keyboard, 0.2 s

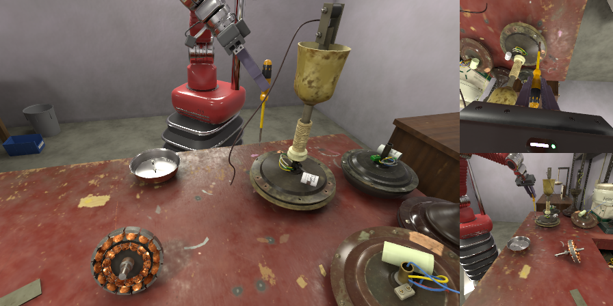R 97 198 619, 64 76 -5, 1 6 100, 23. Camera 479, 2 57 82, 100 -4 0

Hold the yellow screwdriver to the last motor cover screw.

> d1 f4 s3 k4 q4 x23
